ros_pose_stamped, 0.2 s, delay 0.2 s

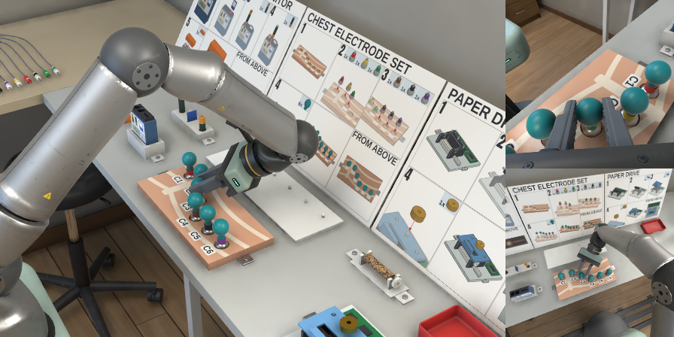R 461 116 897, -59 60 -54, 71 71 2, 26. Camera -43 -967 1707, 42 73 -55, 86 -51 -2
pose: {position: {x: 0.4609, y: 0.1156, z: 0.8972}, orientation: {x: -0.330, y: -0.813, z: -0.191, w: 0.439}}
gripper: {position: 0.0262}

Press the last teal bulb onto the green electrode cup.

pose: {position: {x: 0.4606, y: 0.1163, z: 0.9016}, orientation: {x: -0.332, y: -0.815, z: -0.189, w: 0.436}}
gripper: {position: 0.0159}
